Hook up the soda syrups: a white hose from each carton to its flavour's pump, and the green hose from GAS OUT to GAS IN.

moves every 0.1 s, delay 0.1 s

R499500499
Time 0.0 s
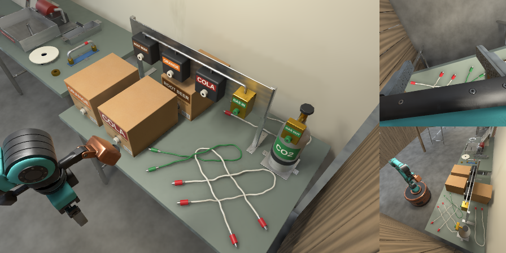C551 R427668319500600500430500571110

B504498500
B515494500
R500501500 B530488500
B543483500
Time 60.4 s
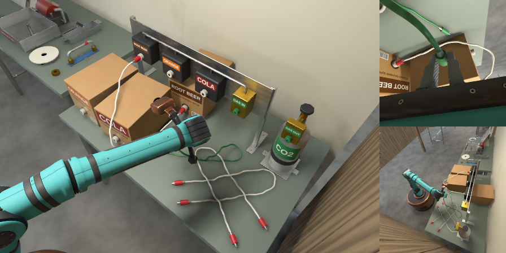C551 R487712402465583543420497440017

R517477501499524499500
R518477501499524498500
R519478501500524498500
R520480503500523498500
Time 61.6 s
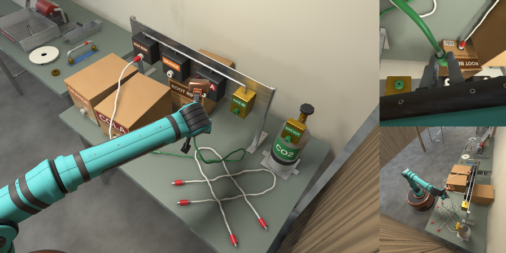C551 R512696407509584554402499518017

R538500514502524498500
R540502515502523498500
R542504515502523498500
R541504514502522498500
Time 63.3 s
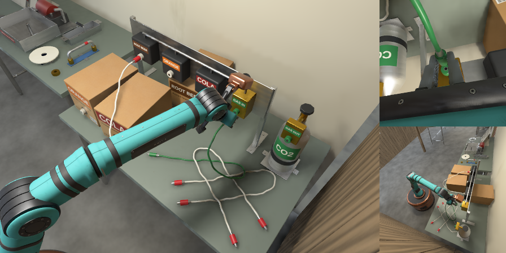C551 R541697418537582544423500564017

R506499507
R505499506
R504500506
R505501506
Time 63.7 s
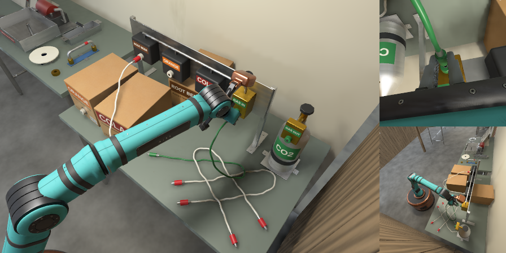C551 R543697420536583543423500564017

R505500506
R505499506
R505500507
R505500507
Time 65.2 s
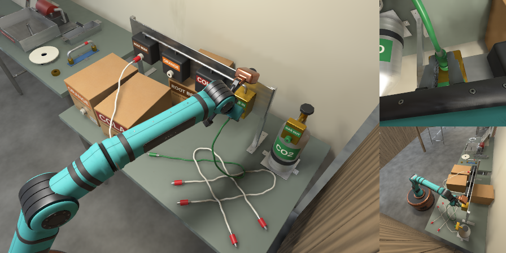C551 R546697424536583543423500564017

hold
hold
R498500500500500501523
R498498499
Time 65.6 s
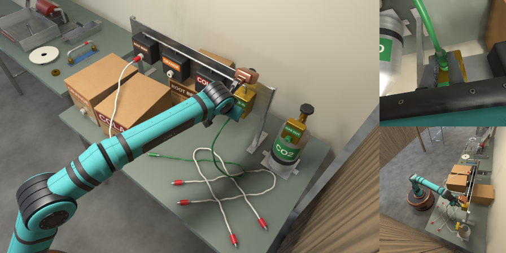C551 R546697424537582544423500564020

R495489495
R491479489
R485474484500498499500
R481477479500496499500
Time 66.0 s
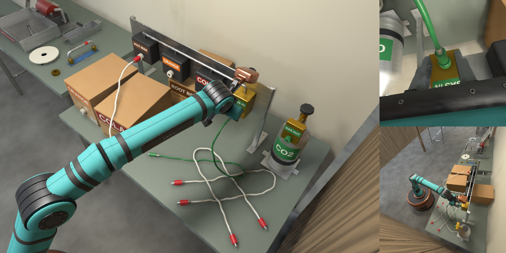C551 R545693422536582543423500564040

R473491473499491499500
R465505466499487498500
R458517461499483498500
R456524459500481497500
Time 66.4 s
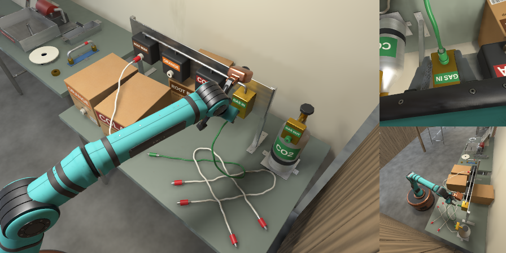C551 R536691413533582547417502556040

R458526461499479498500
R462527466499478498500
R467525473499478499500
R472524479499477500500
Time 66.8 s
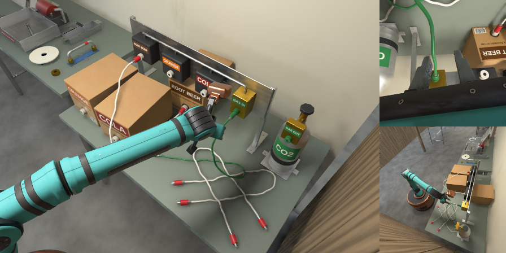C551 R522699400524581553406505534040

R477522486499477500500
R482521490499476500500
R484520493498476500500
R486520495498476501500
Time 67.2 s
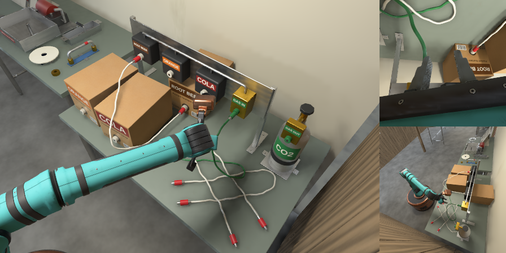C551 R515707395510582557401506508040

R486519496498476501500
R487519495499476501500
R487519495499476501500
R487519494499476501500
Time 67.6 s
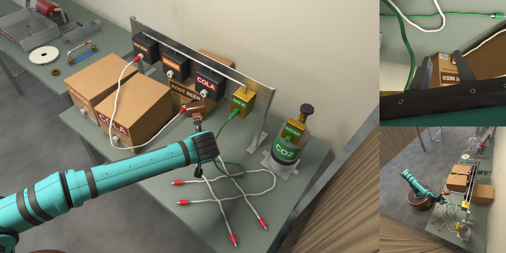C551 R511713394494583556402506481040

R486519494499476501500
R487520494499475501500
R487520494498475500500
R487519494498476500500
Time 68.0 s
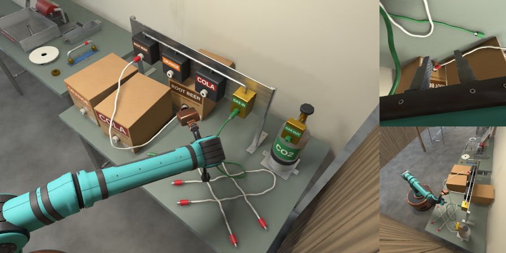C551 R507719392479583551411505454040

R486519494498476500500
R487520493499476501500
R487520493499476501500
R488519493499476501500
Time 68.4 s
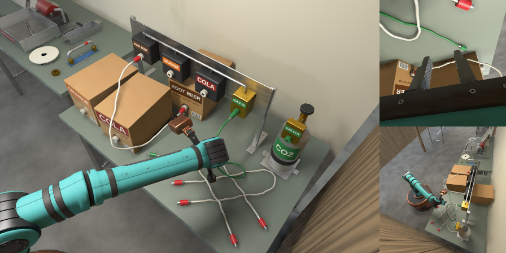C551 R503726390466584542428505431040

R488520493498476500500
R488519493498476500500
R488519492498476500500
R488519492498476501500
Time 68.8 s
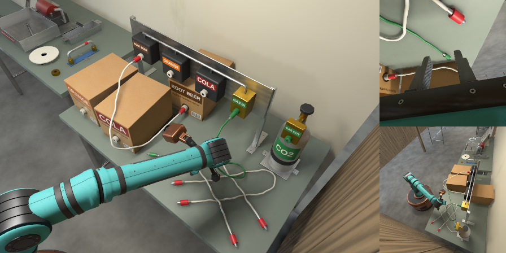C551 R499732388456585530449504414040

R488520492498476501500
R488519492498476501500
R489519492499476500500
R489519492499476500500
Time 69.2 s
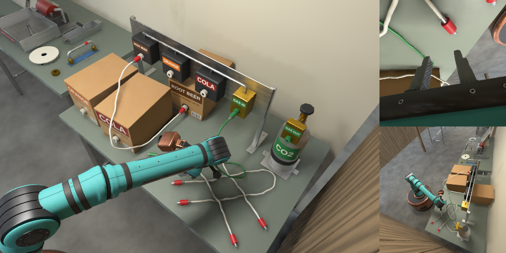C551 R495739385449585515475502403040

R490519493499477500500
R491517493498478500500
R493513494498483500500
R494510495499487500500
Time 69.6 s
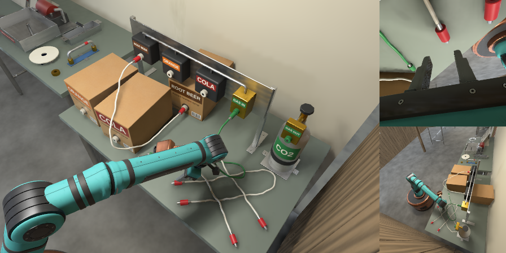C551 R492745383447585500501501400040

R496506497499493500500
hold
R499501500
hold
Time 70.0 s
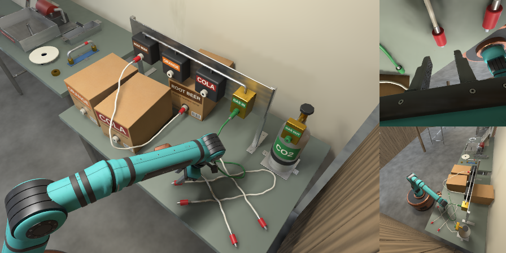C551 R491747382447585495510500401040

hold
R499510499500499500500
R499519499500499499500
R499526499
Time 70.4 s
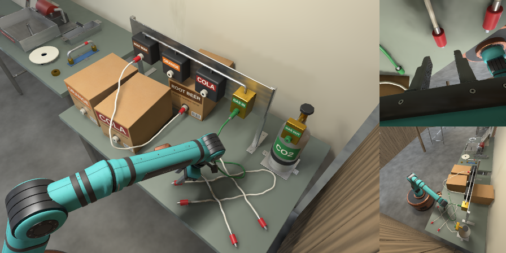C551 R491749382447585494511500401040

R499526499
R499523499
R499520499
R499513500
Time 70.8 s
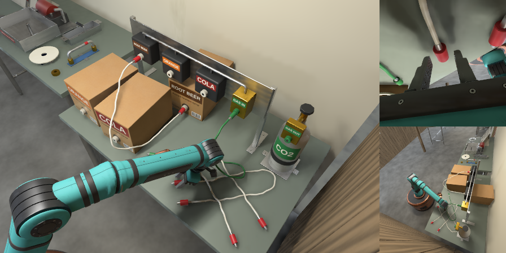C551 R491757382448585494511500401040

hold
hold
R499500500500499500460
hold
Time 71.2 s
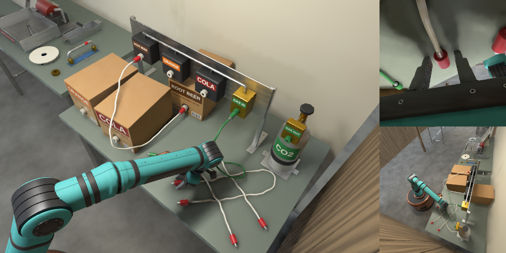C551 R491759382448585494511500401038

hold
hold
hold
hold
R500488500500501500500
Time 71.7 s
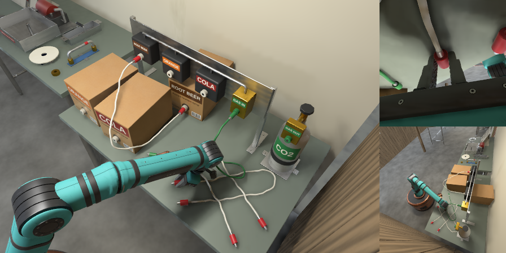C551 R491759382448585494512500401021

R502477501501502500500
R503469503501505500500
R504470507502509500500
R503476511502515500500
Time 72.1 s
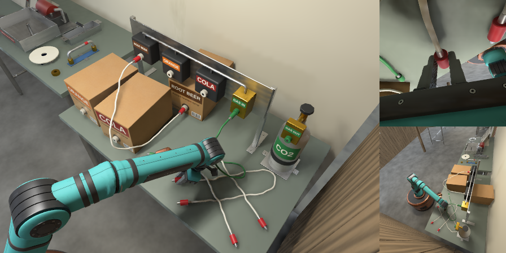C551 R492750383448585497507501400021

R502482514503520500500
R502487516503523499500
R502489517504524499500
R503488518504524499500
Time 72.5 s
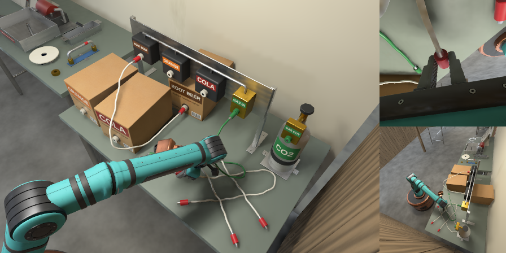C551 R493745388449585512483503402021

R503487518504524500500
R503486519503524500500
R503486520502525500500
R504485521502525500500
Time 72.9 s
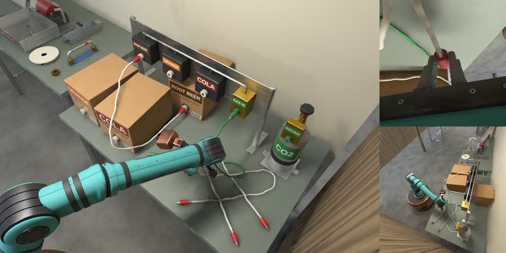C551 R495741394454584528456506410021

R504484521502525500500
R504482522502524500500
R504482523501524500500
R504481524500525500500
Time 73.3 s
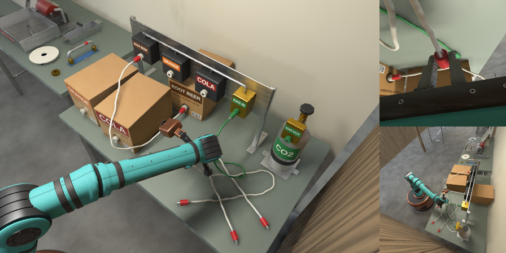C551 R496735401464584541433507426021

R505480524500525501500
R505479524500525501500
R505479524500524501500
R505480524500524500500
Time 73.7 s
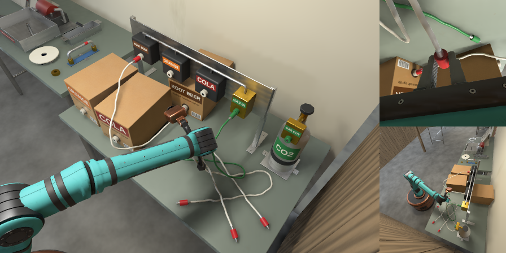C551 R498729409475584549415505448021

R505480524500525500500
R505479523500525500500
R505479523500525500500
R505479523500524500500
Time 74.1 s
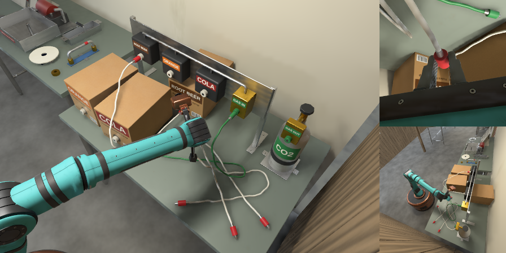C551 R500722417489584554404504474021

R505480523500524500500
R505480523500525501500
R505479523500525501500
R506479522500525500500
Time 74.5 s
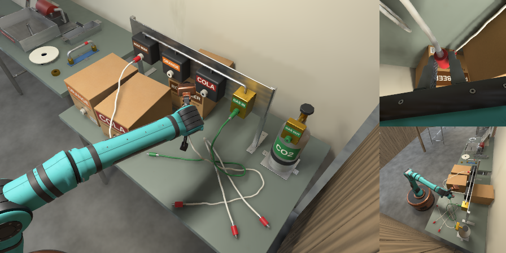C551 R502715425503584554400502502021

R505479522500524500500
R505479522500524500500
R505479521500525501500
R505480521499525501500
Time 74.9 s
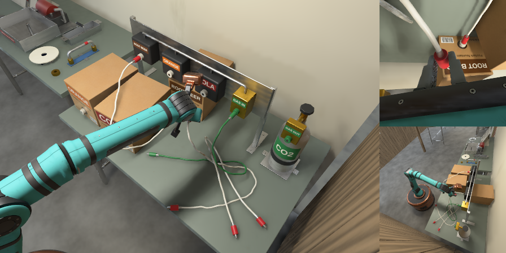C551 R504708432517584552404501530021

R505480520499525500500
R505481520499523500500
R504482518500521500500
R503485515500517500500
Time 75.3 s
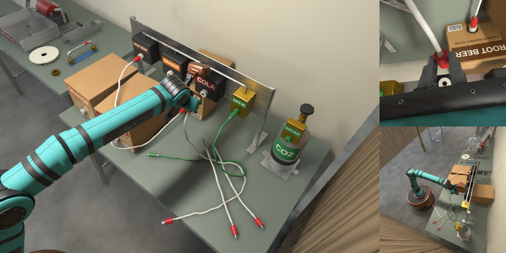C551 R506702439529585544416500554021

R502489510500513500500
R501494506500508500500
hold
hold
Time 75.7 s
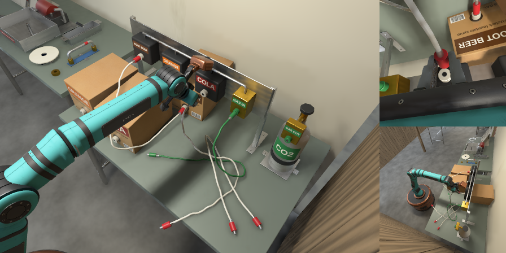C551 R507699442534585541423500564021

hold
hold
hold
hold
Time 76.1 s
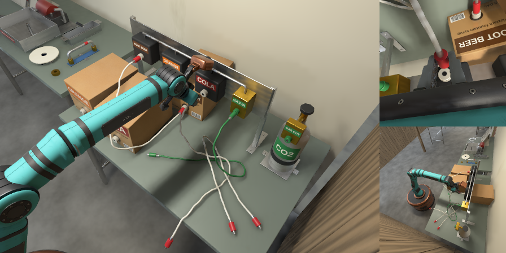C551 R507699442534585541423500564021

hold
hold
hold
hold
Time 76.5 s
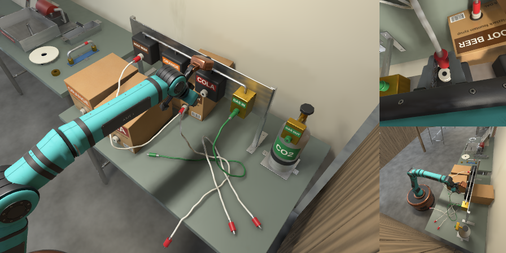C551 R507699442534585541423500564021

hold
hold
hold
hold
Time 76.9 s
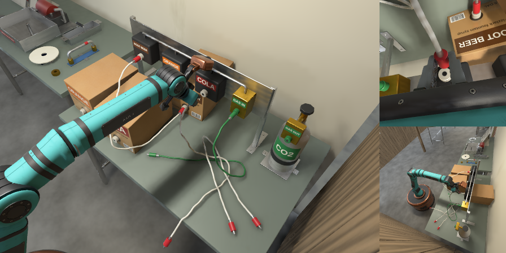C551 R507699442534585541423500564021

hold
hold
hold
R504498501499500501500
